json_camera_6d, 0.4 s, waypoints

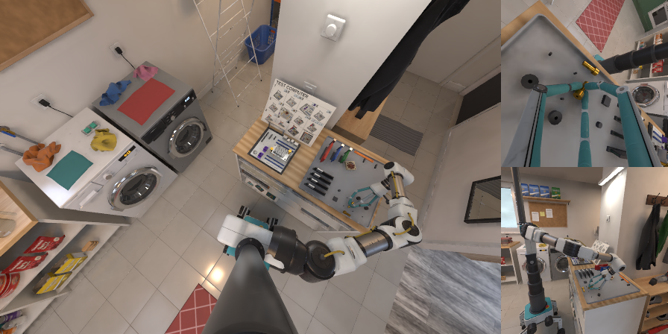R 616 232 1019, -57 63 53, -78 -61 -13, 7, tips 0 -12 199, 6 3 199, -9 6 199. Base. Camera 1063, -1 -36 -93
{"arm": {"position": [0.616, 0.232, 1.019], "rotation": [-0.239, 0.486, -0.840, -0.783, -0.608, -0.129], "gripper": 0.007, "thumb": [0.000, -0.012, 0.199], "index": [0.006, 0.003, 0.199], "middle": [-0.009, 0.006, 0.199]}, "base": [0.000, 0.000, 0.000]}

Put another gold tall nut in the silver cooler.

{"arm": {"position": [0.617, 0.233, 1.003], "rotation": [-0.604, 0.481, -0.635, -0.666, -0.742, 0.071], "gripper": 0.000, "thumb": [0.000, -0.008, 0.198], "index": [0.005, 0.003, 0.198], "middle": [-0.006, 0.001, 0.197]}, "base": [0.000, 0.000, 0.000]}
